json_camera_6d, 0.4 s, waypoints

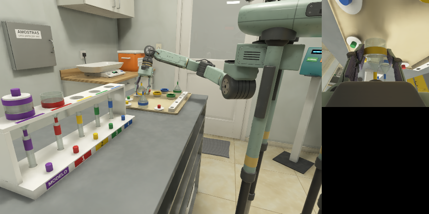R -117 -102 1153, -19 98 -6, 98 18 -13, 56. Base. Camera 343, 2 -95 -32
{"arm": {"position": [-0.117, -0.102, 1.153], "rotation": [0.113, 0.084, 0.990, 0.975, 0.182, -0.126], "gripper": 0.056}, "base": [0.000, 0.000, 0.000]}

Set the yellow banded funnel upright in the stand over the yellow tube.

{"arm": {"position": [-0.113, -0.116, 1.155], "rotation": [0.015, -0.192, 0.981, 0.984, 0.176, 0.019], "gripper": 0.050}, "base": [0.000, 0.000, 0.000]}
